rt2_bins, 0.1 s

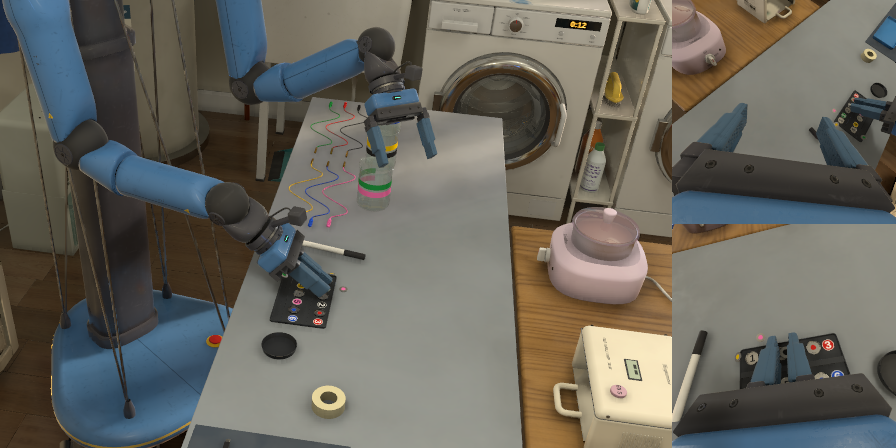R 590 1 37, 62 45 -64, 59 -81 0, 15. L 548 258 190, 67 -26 -69, -36 -93 0, 94. Camera 1404 -853 967, -56 61 -56, 71 70 6

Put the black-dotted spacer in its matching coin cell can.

0 128 130 125 128 128 128 223 128 128 128 128 128 128 0
